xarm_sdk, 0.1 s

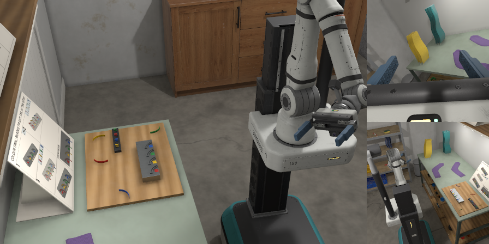R 460 -119 1175, 64 -77 -7, -74 -58 -34, 110. Base. Camera 1311 -575 1877, -81 10 -57, 14 99 -4
arm.set_servo_cartesian([460.3, -118.7, 1175.0, -102.0, -69.9, -129.1])
arm.set_gripper_position(850)
base.move(0.0, 0.0, 0.0)

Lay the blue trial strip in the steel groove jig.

arm.set_servo_cartesian([460.0, -118.8, 1175.2, -101.8, -69.9, -129.3])
base.move(49.2, -2.3, -3.3)
